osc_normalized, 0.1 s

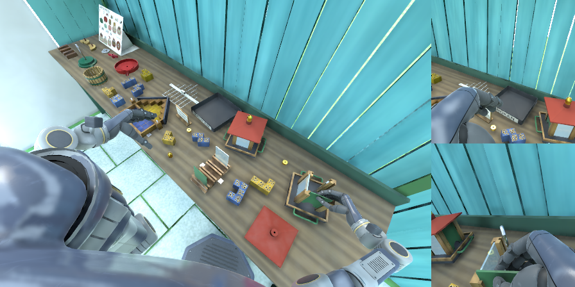R 432 -305 960, 21 80 -56, 98 -17 12, 0, tips 16 43 122, 22 57 123, 5 57 123, -12 60 122, -27 74 110. L 368 343 1207, 35 -59 -73, -92 -37 -14, 96, tips 15 12 123, 21 -106 124, 4 -106 125, -13 -107 122, -28 -104 102. Base. Head 19 56. Camera 100 23 1651, 53 18 -83, 32 -95 0

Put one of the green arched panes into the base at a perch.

[0.000, 0.000, -0.035, 0.000, 0.000, 0.000, 1.00, 0.000, 0.000, 0.000, 0.000, 0.000, 0.000, 0.000, 0.000, 0.000, 0.000, 0.000, 0.000, 0.000, 0.000, 0.000, 0.000, 0.000, 0.000, 0.000, 0.000, 0.000, -1.00, 0.000, 0.000, 0.000, 0.000, 0.000, 0.000, 0.000, 0.000, 0.000, 0.000, 0.000, 0.000, 0.000, 0.000, 0.000, 0.000, 0.000, 0.000, 0.000, 0.000]
